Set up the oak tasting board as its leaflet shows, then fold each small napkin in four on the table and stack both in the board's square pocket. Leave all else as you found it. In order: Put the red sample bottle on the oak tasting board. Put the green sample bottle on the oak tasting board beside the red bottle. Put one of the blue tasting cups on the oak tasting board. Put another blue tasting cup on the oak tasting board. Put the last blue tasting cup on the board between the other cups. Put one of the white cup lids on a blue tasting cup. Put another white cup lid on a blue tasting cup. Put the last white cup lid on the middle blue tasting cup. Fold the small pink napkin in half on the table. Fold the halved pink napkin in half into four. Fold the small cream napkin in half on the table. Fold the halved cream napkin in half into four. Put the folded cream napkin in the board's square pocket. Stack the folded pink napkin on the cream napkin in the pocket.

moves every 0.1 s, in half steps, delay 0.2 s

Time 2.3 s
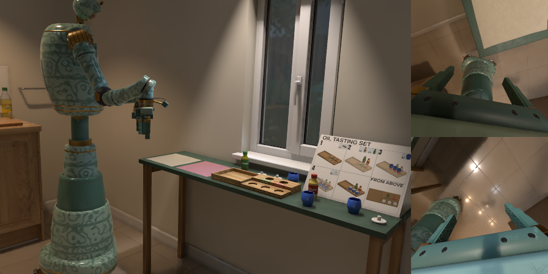C510 R438571638500600500529500404110e381531680 L399594799499600500528500404110e329542815

hold
Le507500522
L501498498e517496556
Le527492579
R499498502 Le533484584
Le539476583
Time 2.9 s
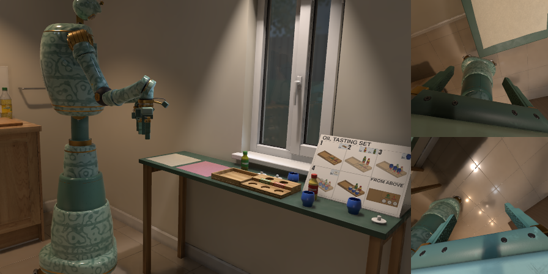C510 R438571638500600500529500404110e381531680 L399594799500600500528501404110e332541824

L498500499e545468579
Le548462574
L500500500498502499500e551456566
L500500500e555450559
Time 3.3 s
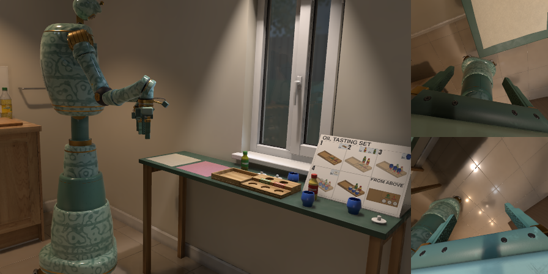C510 R438571638500600500529500404110e381531680 L399594799500600501529501404110e341535840

Le557446551
L497500501499500502500e558442541
Le558438532
Le557434524
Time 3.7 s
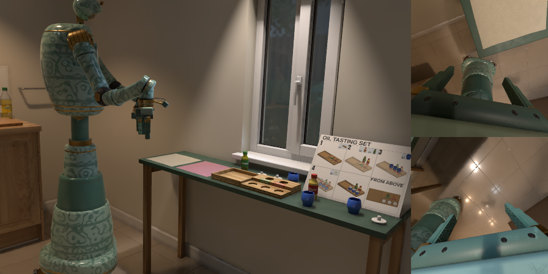C510 R438571638500600500529500404110e381531680 L399594799500600501528501404110e352524851

Le557434516
L499498502e545448509
L499498502e522474505
Le506492501
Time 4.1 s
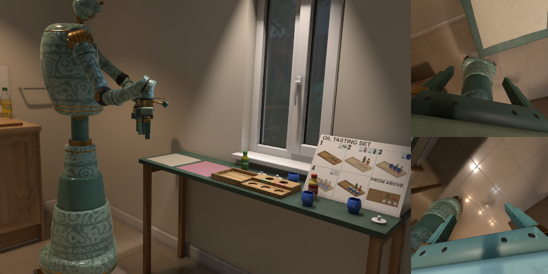C510 R438571638500600500529500404110e381531680 L399594799500600501529501404110e361514854

hold
hold
hold
hold
R501500498496496503500
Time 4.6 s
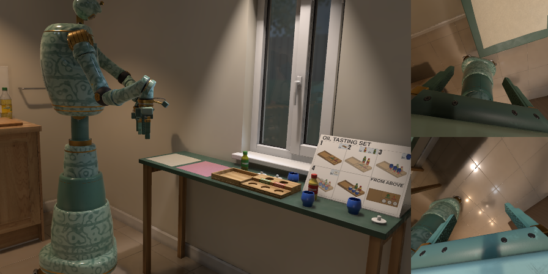C510 R438571638500600500529500404110e381531680 L399594799500600500529500404110e363511855

R500500496491490504500
R502500492486484506500
R503500490481478511500
R506500488476472512500
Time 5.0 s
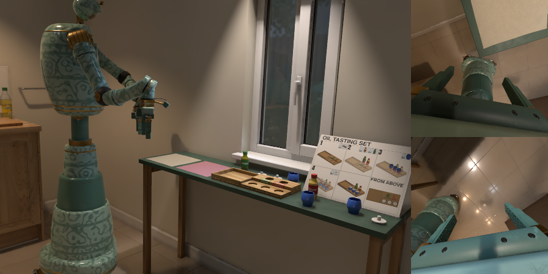C510 R438571637497600494535496406110e381531680 L399594799500600500528500404110e364511855

R508498484472466515500
R512494486469462518500
R517490484462456521500e497500496
R523486485457450523500e496500496
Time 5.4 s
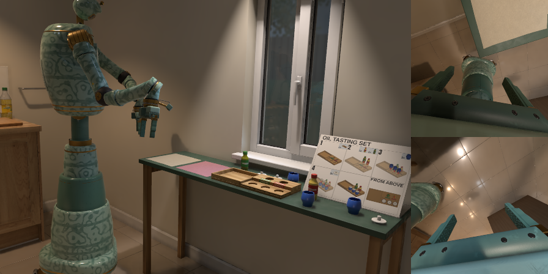C510 R440570634490596473557483420110e381531680 L399594799500600500528500404110e363511855

R530482486455444527500e495502497
R539478490452440529500e497502501
R546474498447436534500e496504500
R555470510443430536500e494504499
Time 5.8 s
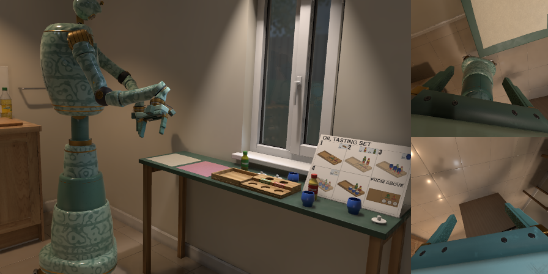C510 R446567631491579440587476457110e381531679 L399594799500600500528500404110e363511855

R563468525440426539500e491504500
R572468543435422543500e491504500
R580474568427414551500e488506501
R591478595413402561500e481510502
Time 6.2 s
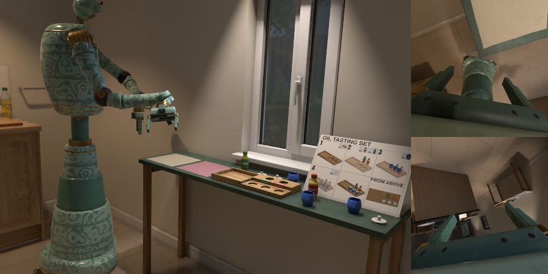C510 R460560636515545412599498515110e380531679 L399594799500600500528500404110e363511855

R598476621402396565500e479510503
R595470636401402558500e480508499
R590460645403408545500e484504492
R578456652406414535500e489502486
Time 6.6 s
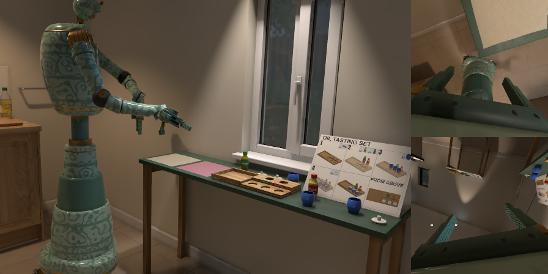C510 R479555661566503425557562553110e376533680 L399594799500600500528500404110e363510855

R563460662405418528500e493498483
R541474671403420523500e496494482
R517498675401422519500e497494480
R492522671397424517500e495494479
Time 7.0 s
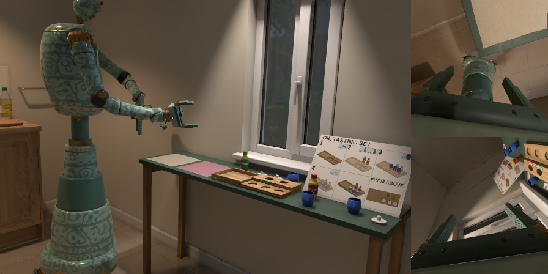C510 R492548694597487480516597516110e375533678 L399594799500600500528500404110e363511855

R470546657396426515500e496492478
R449564636397428513500e497490479
R434580617393430508500e500490478
R424586596385426498500e507486477
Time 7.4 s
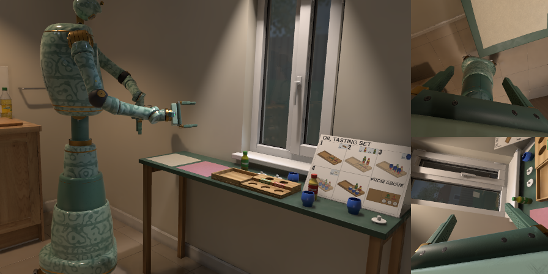C510 R487557728593504537516585450110e374532675 L399594799500600500528500404110e363511855

R424580576372418482500e523476473
R433568549356410465500
R451552518362408462500
R469536486394426480500
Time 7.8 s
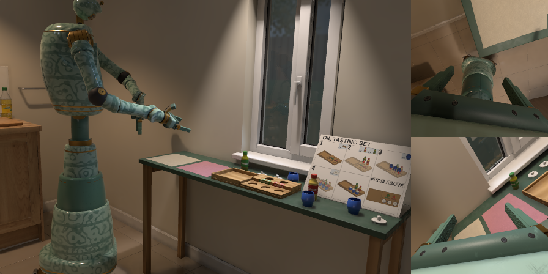C510 R471574744567544561563511423110e377528671 L399594799500600500529500404110e363510855

R479524462427452508500e570428468
R480518447452476527500e565426473
R479512431461492536500e555426476
R475508420466502536500e544432480
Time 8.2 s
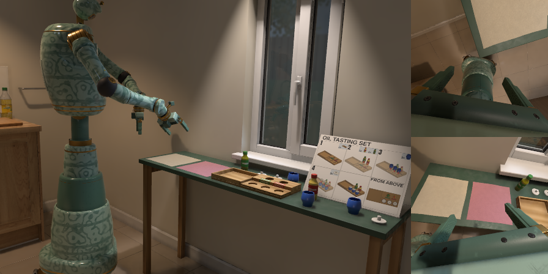C510 R465582738545576548588474460110e391515664 L399594799500600500528500404110e364511855

R475500413468506536500e535436480
R473496408471508535500e526442480
R475490409473508531500e521446481
R475486413475510528500e515452483
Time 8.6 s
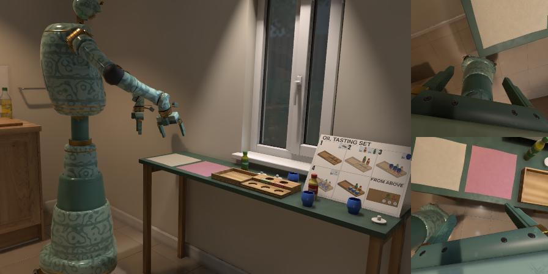C510 R460583722527592528592485463110e397505661 L399594799500600500528500404110e363511855

R475484422479510523500e512460486
R476484432483510520500e507462486
R478484442485510517500e505468489
R481484452487508516500e504478493
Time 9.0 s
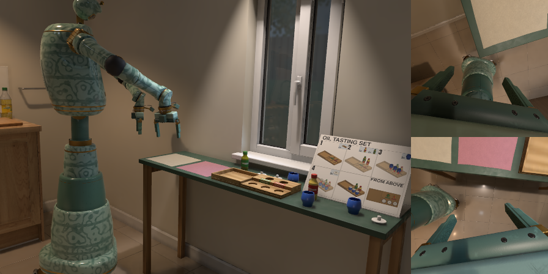C510 R454581702509599509591495458110e400493656 L399594799500600500528500404110e363511855

R487486464492506512500e504484496
R490490475494504508500e501484494
R494492486496504504500
hold
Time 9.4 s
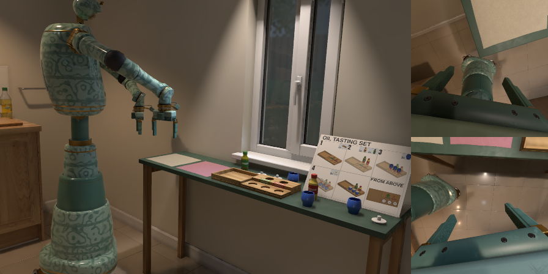C510 R451579694501600501589500455110e400489654 L399594799500600500528500404110e363511855

hold
hold
L506498505
L514498512
L528494525
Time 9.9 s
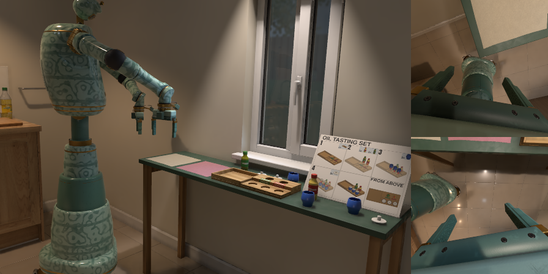C510 R451579693500600500589500454110e401488654 L399594799500600500528500404110e364511855

L542492537
L558490550
L569490555
L563494552
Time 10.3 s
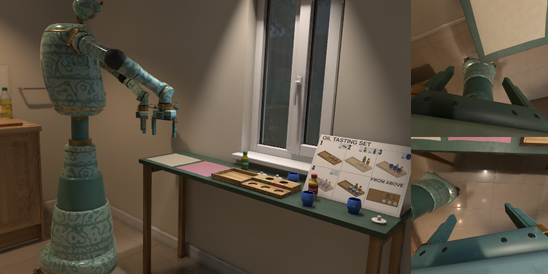C510 R451579693500600500589500454110e401488654 L406593805499600500528500404110e364509856

L551502541
L531508527
L514510512
L504508502
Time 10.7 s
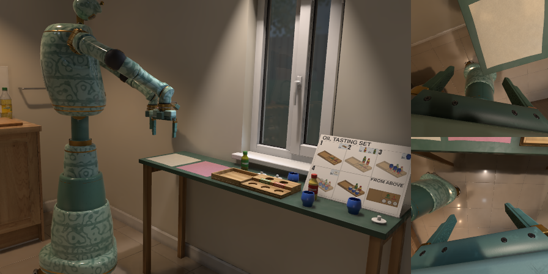C510 R451579693500600500589500454110e401488654 L418593816499600500529500404110e366507855

L500504500
hold
L499500502
hold
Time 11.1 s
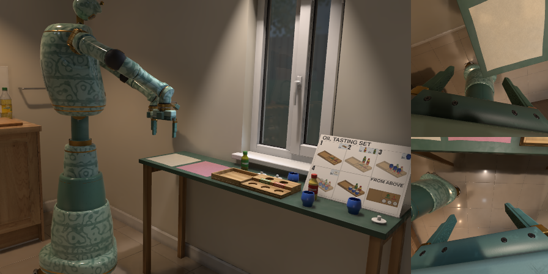C510 R451579693500600500589500454110e401488654 L419594817500600500528500404110e366508854

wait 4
Re499504497 Le503500504
hold
Re498508495 L500498500e503506508
R500496500e497508492 Le502508510
Re497510492 Le502510510
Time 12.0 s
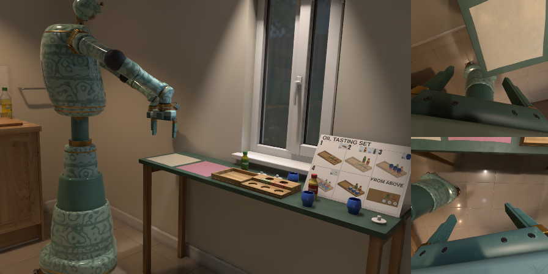C510 R451579693500600500589500454110e400489654 L419594817500600500529500404110e367508855

Re499510493 Le502510510
Re499512493 Le504512511
Re497514492 Le503512513
Re497514492 Le503512513
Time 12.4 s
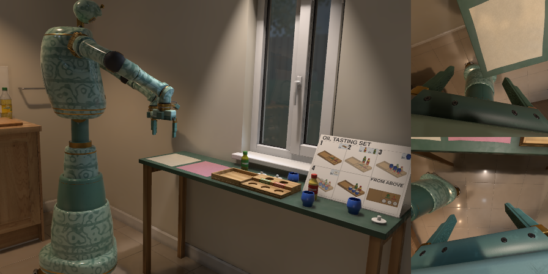C510 R451579693500600500589500454110e400491652 L419594817500600500529500404110e367510857

Re497516492 L498498499e504514513
Re497518492 Le504516513
Re496520489 Le504516513
Re498520490 Le506518514
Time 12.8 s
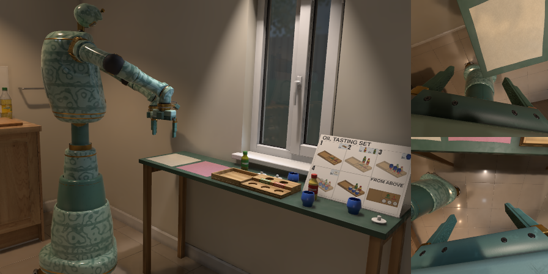C510 R451579693500600500589500454110e399495650 L419594817500600500529500404110e368513860

R499498502e498522490 Le506518514
Re496524489 Le506518514
Re497526492 Le506518514
Re497526492 Le506520514
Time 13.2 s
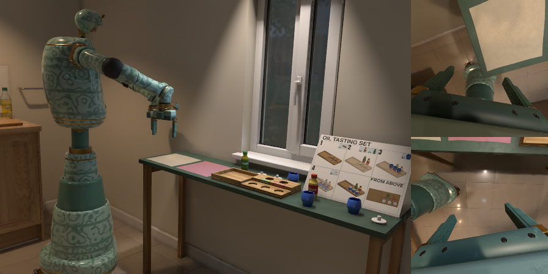C510 R451578693500600500589500454110e399499648 L419594817500600500529500404110e369517863

Re497524492 Le507518513
Re497524492 L499498502e507518513
Re497526492 Le507518513
Re499526493 Le510518512
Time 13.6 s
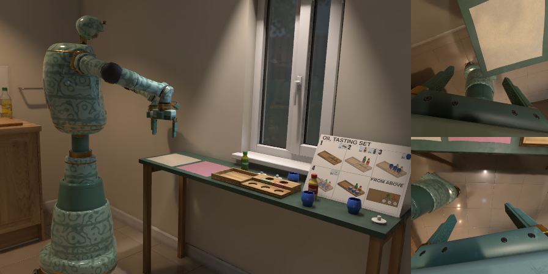C510 R451578693500600500589500454110e398505646 L419594817500600500529500404110e370521866

Re499528493 Le510518512
Re499530493 Le510518512
Re499530493 Le510518512
Re500532496 L498500499e510518512
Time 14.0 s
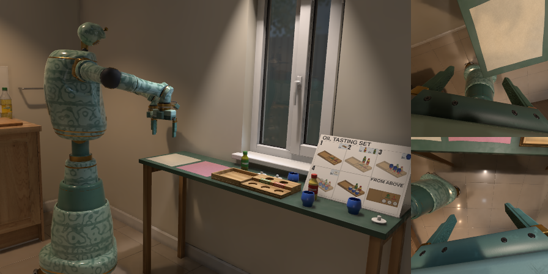C510 R451578693500600500589500453110e398511645 L419593817500600500529500404110e372525869

Re500530496 Le511518510
Re500530496 L499500502e511518510
Re502532496 Le511516510
Re502532496 Le512516508
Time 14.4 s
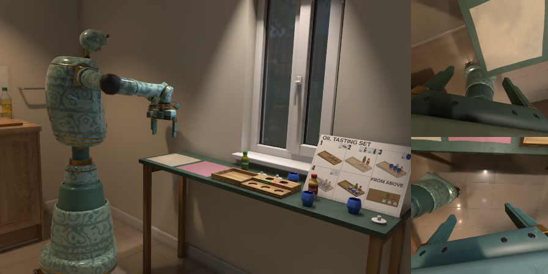C510 R451578693500600500589500454110e398516644 L419593816500600500529500404110e373528871

Re502530496 Le512516508
Re504532497 Le512516508
R499500502e504532497 Le512516508
Re505534498 Le512516508
